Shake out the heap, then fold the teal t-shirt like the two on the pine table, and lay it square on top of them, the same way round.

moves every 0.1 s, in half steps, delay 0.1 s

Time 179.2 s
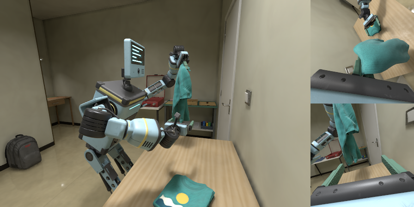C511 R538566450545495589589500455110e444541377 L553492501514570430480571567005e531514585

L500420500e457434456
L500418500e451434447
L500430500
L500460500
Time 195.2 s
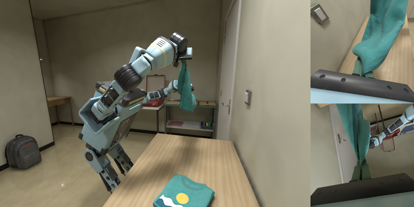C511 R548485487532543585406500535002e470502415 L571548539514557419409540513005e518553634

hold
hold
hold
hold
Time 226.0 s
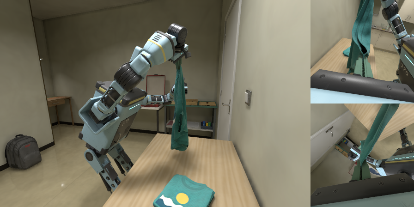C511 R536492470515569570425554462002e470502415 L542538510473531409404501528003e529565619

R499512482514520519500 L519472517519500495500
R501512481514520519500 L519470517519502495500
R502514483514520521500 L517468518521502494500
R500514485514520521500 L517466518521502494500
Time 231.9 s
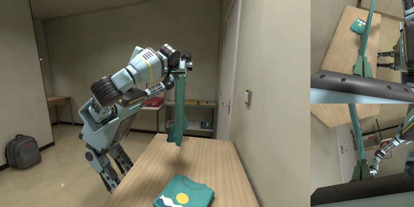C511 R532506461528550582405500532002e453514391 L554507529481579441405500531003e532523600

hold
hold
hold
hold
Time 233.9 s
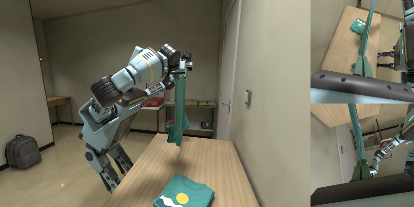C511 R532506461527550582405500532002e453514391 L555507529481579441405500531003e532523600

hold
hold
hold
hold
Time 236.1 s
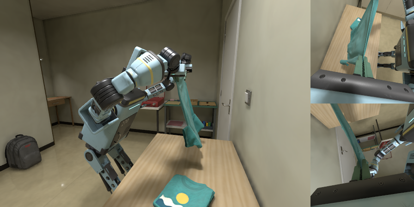C511 R529508463527550582405500531002e454517389 L551510530482579441405501531003e532525602

R458490512 L458488514
R525506491 L525508491
R586524472 L586526472
R620538461 L620538461
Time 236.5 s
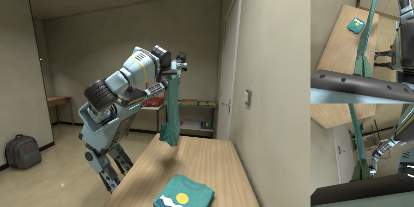C511 R525507464526550582405500531002e449518387 L547509531481579441405500532003e530525606

R626540459e575512539 L626540459e521494428
R603530467 L602532465e511488435
R552514484499502498500 L552516484e506492463
R494498502 L495498504
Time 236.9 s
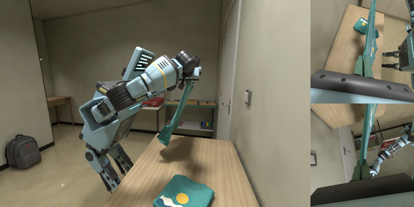C511 R549515456526550583405499530002e465520395 L571517523479579442405499532003e535524591

R431476521 L434476523
R390464537 L392464536
R374462541 L375460543e475500575
R384466536 L382464539e474494563
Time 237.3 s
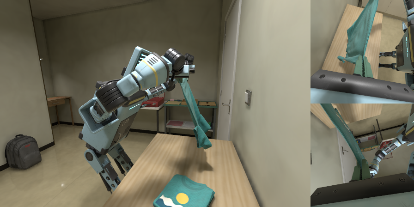C511 R533509461527550582405500531002e457519390 L555511528481579441405501531003e533525599

R429480522 L428478524
R485494504 L483492505
R548500485 L546500485
R584500473e549492528 L584500473
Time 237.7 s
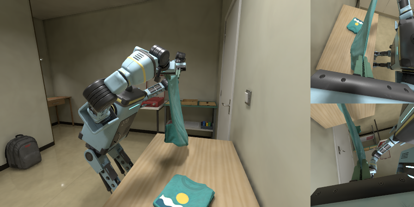C511 R522506465527550582405500531002e448518386 L544507532481579441405500531003e530525607

R563502480 L564502478
R523500494
R498498501
hold
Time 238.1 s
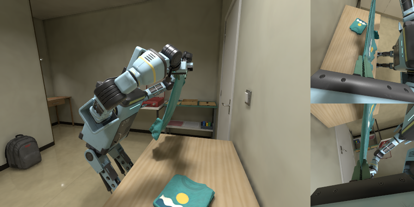C511 R533506461526550583405499531002e456517390 L555508529480579442405500532003e532523599

hold
hold
L502500499
hold
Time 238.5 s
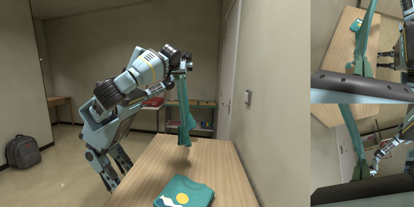C511 R533506461527550582405500531002e455517390 L555508529481579442405500531003e532523600

R498498499
R498498499
hold
hold
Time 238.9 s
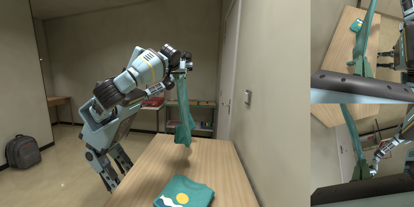C511 R532506461527550582405500531002e455517390 L555508529481579442405500531003e532523599

hold
hold
hold
hold
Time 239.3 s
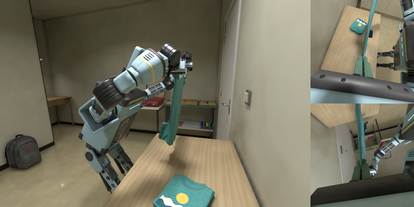C511 R532506461527550582405500531002e455517390 L555508529481579442405500531003e532523599

hold
hold
hold
hold
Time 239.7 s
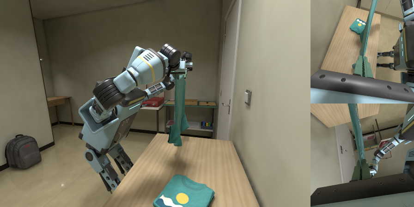C511 R532506461527550582405500531002e455517390 L555508529481579442405500531003e532523599

hold
hold
hold
hold
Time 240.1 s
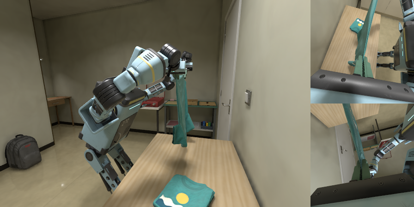C511 R532506461527550582405500531002e455517390 L555508529481579442405500531003e532523599

hold
hold
hold
hold
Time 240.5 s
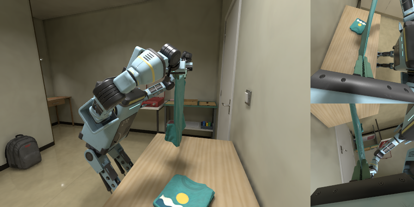C511 R532506461527550582405500531002e455517390 L555508529481579442405500531003e532523599

hold
hold
hold
hold
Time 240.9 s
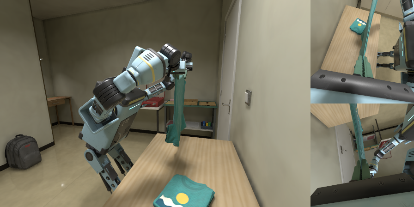C511 R532506461527550582405500531002e455517390 L555508529481579442405500531003e532523599

hold
hold
hold
hold
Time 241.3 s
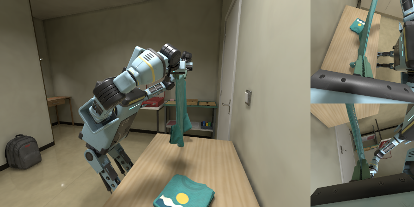C511 R532506461527550582405500531002e455517390 L555508529481579442405500531003e532523599

hold
hold
hold
hold
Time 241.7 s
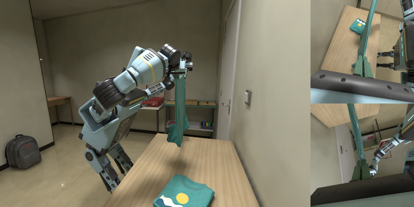C511 R532506461527550582405500531002e455517390 L555508529481579442405500531003e532523599

hold
hold
hold
hold
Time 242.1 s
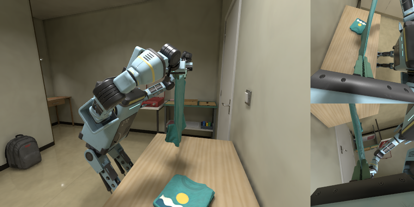C511 R532506461527550582405500531002e455517390 L555508529481579442405500531003e532523599

hold
hold
hold
hold
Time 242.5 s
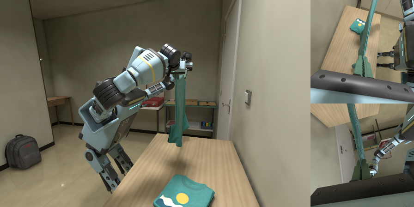C511 R532506461527550582405500531002e455517390 L555508529481579442405500531003e532523599

hold
hold
hold
hold
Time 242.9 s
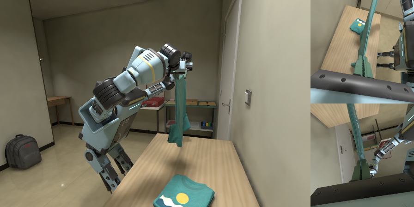C511 R532506461527550582405500531002e455517390 L555508529481579442405500531003e532523599

hold
hold
hold
hold
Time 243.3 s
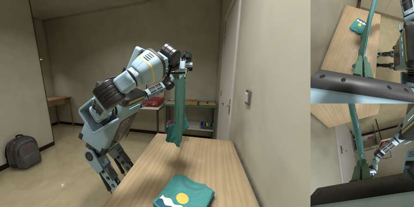C511 R532506461527550582405500531002e455517390 L555508529481579442405500531003e532523599

hold
hold
hold
hold
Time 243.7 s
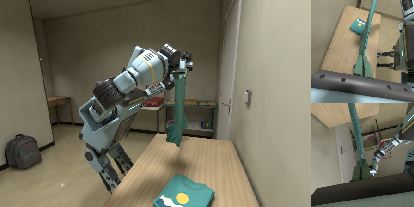C511 R532506461527550582405500531002e455517390 L555508529481579442405500531003e532523599

hold
hold
hold
hold
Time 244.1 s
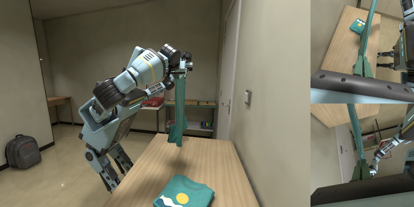C511 R532506461527550582405500531002e455517390 L555508529481579442405500531003e532523599

hold
hold
hold
hold
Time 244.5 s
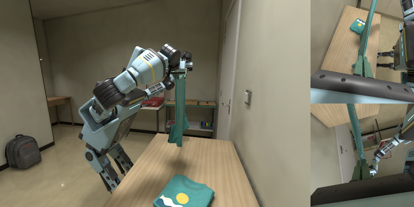C511 R532506461527550582405500531002e455517390 L555508529481579442405500531003e532523599

hold
hold
hold
hold
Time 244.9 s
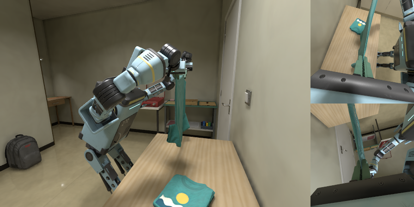C511 R532506461527550582405500531002e455517390 L555508529481579442405500531003e532523599

hold
hold
hold
hold
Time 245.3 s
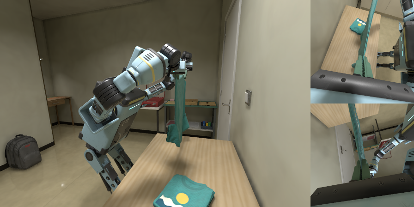C511 R532506461527550582405500531002e455517390 L555508529481579442405500531003e532523599

hold
hold
hold
hold
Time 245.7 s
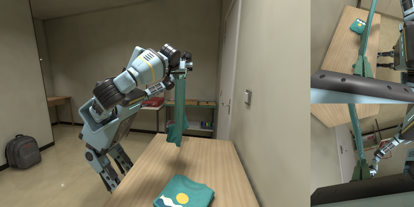C511 R532506461527550582405500531002e455517390 L555508529481579442405500531003e532523599

hold
hold
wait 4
R502500499 L502500499
R504500499499502498500 L504500499499500498500
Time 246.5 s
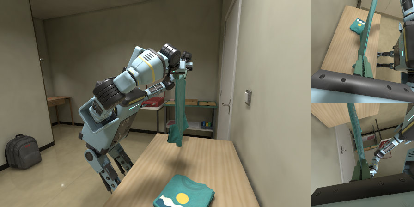C511 R532506461527550582405500531002e455517390 L555508529481579442405500531003e532523599

R504500499 L504500499499500496500
R506500498499502496500 L506500498498500494500
R508500498497502497500 L508500498498498494500
R510500497496502495500 L510500497498498494500
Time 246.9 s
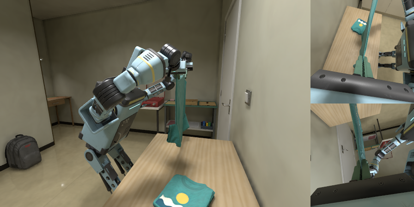C511 R533506461529550582405502532002e455517390 L556508528483579441405503531003e532523600

R512500497498504494500 L513500496498498492500
R513500496498504494500 L515500496497498490500
R515500494496504493500 L515500496499498488500
R519500493495504491500 L519500495499498488500
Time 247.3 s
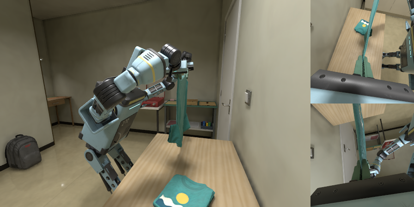C511 R536506460533550580406507534002e456517391 L559508527489579440405509530003e532523600

R521500494495506491500 L521500494496498487500
R523502494495506489500 L525502491496498485500
R525502493495506489500 L527502493496498485500
R528502490495506489500 L528500490496498485500
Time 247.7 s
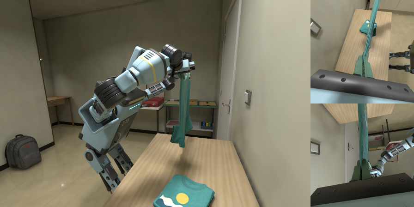C511 R541506459539550577408515537002e456516391 L564508526498578438406520528003e532523600

R532504489494508487500 L532500489495496483500e499498502
R534504488494508485500 L534502488497496482500e495496505
R534502488494506485500 L535502490497496480500e501502502
R534502488494506487500 L537502490495496481500
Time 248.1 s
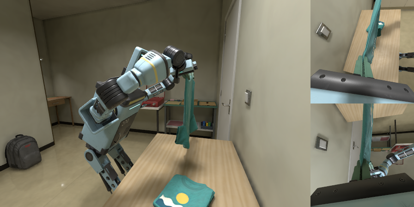C511 R548507457548549573412526541002e458517392 L571508524509576436409532525003e532523600

R537504490494508487500 L539504489495498483500
R536502488494508487500e508496506 L539502489495498483500
R536504488494506487500e506496507 L538502487495496481500
R538502487494506487500 L538502487495496481500
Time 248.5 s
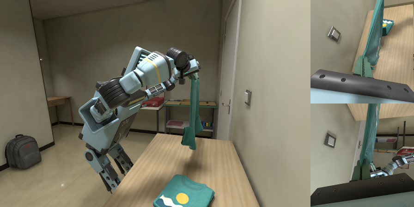C511 R556507454556547568417535543002e460517393 L579509521520572433414545522003e533525599

R540504487494508485500 L539504489495496483500
R540504487494508485500 L540504489495496483500
R538506487494506487500 L542504486497496480500
R540504487494506487500 L542502486497496480500
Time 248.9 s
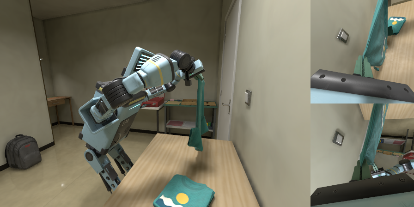C511 R564509452564544563423546545002e462517395 L588510518532566432420557518003e534527599

R541504484494508487500 L542504488495498483500
R544504486494508487500 L546504487495498483500e506506492
R550506484494506487500 L550504486495496483500e506502490
R555506483494506487500 L555506483496496485500
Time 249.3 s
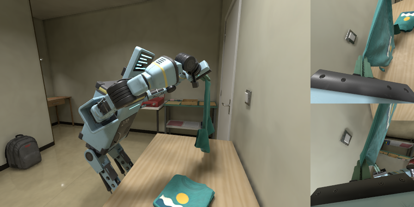C511 R573509449571540558430554547002e466518397 L597510515541559431428568515003e535529597

R561510479494506487500 L561510479496496485500
R564510478494506487500 L564508478495496483500
R564510478495506489500 L564510478495498483500
R559512482495508489500 L561512481496498485500
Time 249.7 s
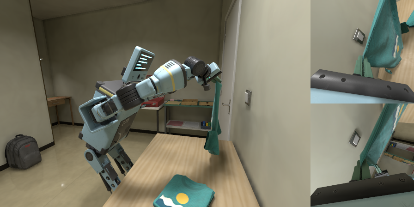C511 R587512444576536554437562547002e473521401 L611512511549552430436576511003e537530591

R553514483494508487500 L553514483498496484500
R541516484494506487500 L542516486497496482500
R528518488497506488500 L529518492496496485500
R509526495498504492500 L510524497497498488500
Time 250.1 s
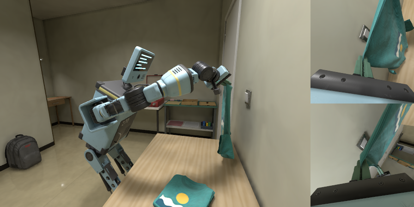C511 R597515441581531549445569547002e480525407 L621516507556544430445583508003e539533585

R492534502498502494500 L493532504e501522533
R479540506 L479540508
R470546510500500500500e469504463 L468544511
R466548512499498504500 L466546512499502504500
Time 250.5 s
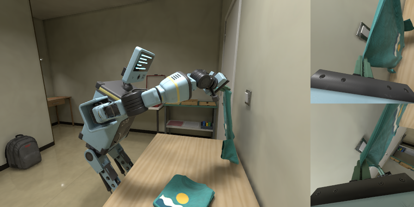C511 R595523441583529547448571547002e477529402 L619524508559541430449585507003e539539591

R466546512500496506500 L466546512501504510500
R468542511500494508500 L465544510503504512500
R468542511501494510500 L467542509504504513500
R468538511501494510500 L468540511504504513500
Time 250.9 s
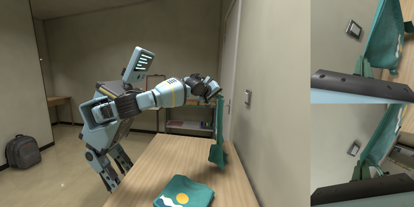C511 R588533444580533550443569546002e471530396 L612533510554546430443582509003e538545600

R467534509500494508500 L468536511504504513500
R469532509500494508500 L468532511503504512500
R471530508500494508500 L472530510503504512500
R474526509500496506500 L474526509503504510500
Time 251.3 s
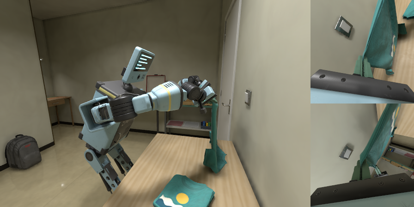C511 R581540446576538553437565544002e467532392 L605541513548552429436576513003e536548605

R477524508500496506500 L475522509503504510500
R479520506500496506500 L477520508502502508500
R481518505501496504500 L479518506502502508500e492500517
R483514505501496504500 L483516505502502506500
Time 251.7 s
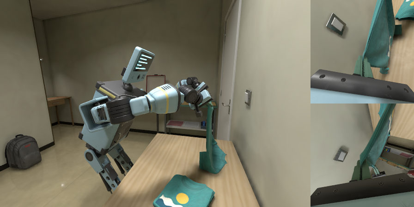C511 R576545448573541555433562542002e465533389 L600546515543556429432571515003e535550608

R485510504 L487510504502502506500
R488508503499498502500 L489512505502502506500
R490508503499498502500 L491508505501502504500
L492504502
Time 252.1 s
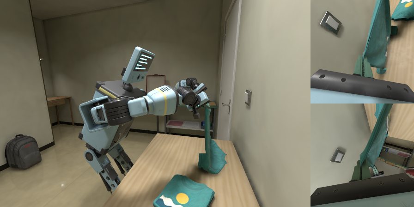C511 R573547448571542557431560541002e463534388 L597549515540559429429568517003e534550611

R496502501501500502500 L496502501
L499502502501500502500
L500500500
hold
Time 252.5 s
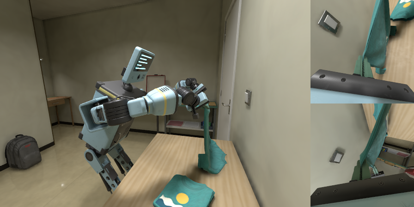C511 R572548449570543557431560541002e463534388 L596549516539559429428568517003e534550611

hold
hold
hold
hold
